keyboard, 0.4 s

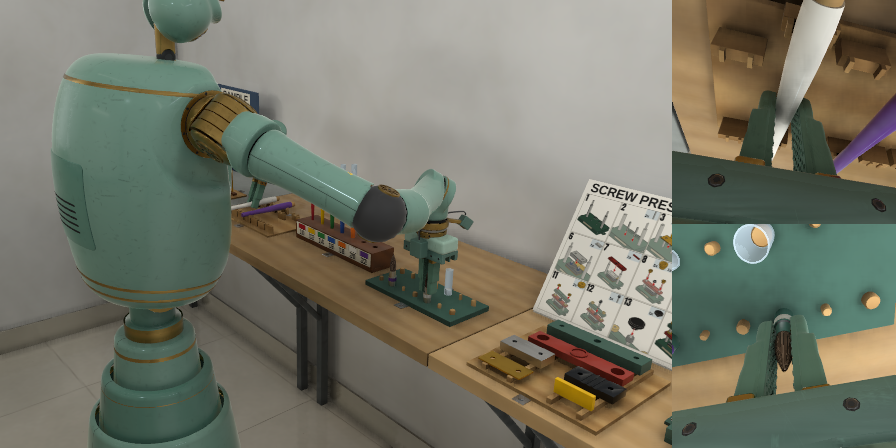R 200 599 1325, 0 100 0, 62 0 -78, 12. L -240 615 1944, -29 93 -23, 62 0 -78, 14. Base. Camera 647, 0 33 94, 100 -1 0

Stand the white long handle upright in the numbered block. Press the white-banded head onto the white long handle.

R> d1 r7 x12 L> r5 x14
